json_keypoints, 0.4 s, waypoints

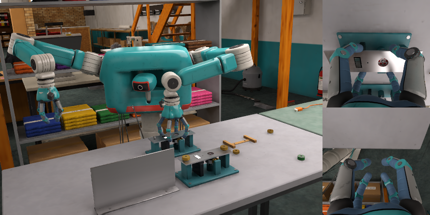R 419 -365 165, 0 1 -100, -32 -95 -1, 34, tips 0 -24 123, 24 0 123, 0 24 123, -24 0 123. L 412 101 72, -1 0 -100, -95 33 1, 73, tips 0 43 123, 44 0 123, 0 -43 123, -44 0 123. Camera 1581 59 522, -96 0 -28, 1 100 -5
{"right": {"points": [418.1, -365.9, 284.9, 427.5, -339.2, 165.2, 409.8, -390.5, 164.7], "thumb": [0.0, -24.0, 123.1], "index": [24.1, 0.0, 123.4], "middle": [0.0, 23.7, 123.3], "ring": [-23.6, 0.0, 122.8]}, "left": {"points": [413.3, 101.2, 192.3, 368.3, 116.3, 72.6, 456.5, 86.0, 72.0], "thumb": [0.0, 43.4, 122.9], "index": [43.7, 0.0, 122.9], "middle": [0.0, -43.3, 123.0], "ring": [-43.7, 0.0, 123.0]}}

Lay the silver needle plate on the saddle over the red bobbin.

{"right": {"points": [417.9, -365.9, 285.0, 427.3, -339.3, 165.2, 409.7, -390.6, 164.7], "thumb": [0.0, -23.8, 123.0], "index": [24.6, 0.0, 123.5], "middle": [0.0, 23.6, 123.3], "ring": [-24.1, 0.0, 123.2]}, "left": {"points": [413.4, 101.1, 192.5, 364.1, 117.8, 73.0, 460.4, 84.7, 72.0], "thumb": [0.0, 48.5, 123.0], "index": [48.7, 0.0, 122.6], "middle": [0.0, -48.1, 123.0], "ring": [-48.5, 0.0, 123.1]}}
